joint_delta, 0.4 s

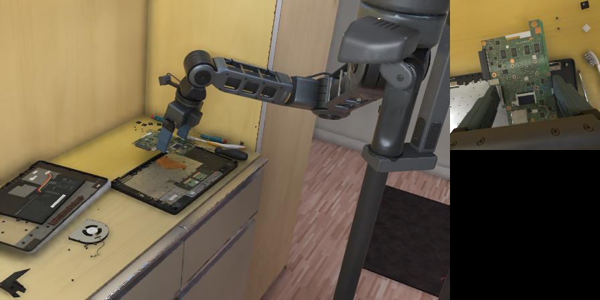R joints 111 58 -90 118 47 -93 -136, 616 -403 846, 21 -23 -95, -70 -72 2, 85. Torso joints 325. Camera 863 803 1467, -28 -84 -46, -96 26 10

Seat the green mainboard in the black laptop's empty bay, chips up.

R539586418537523584555492
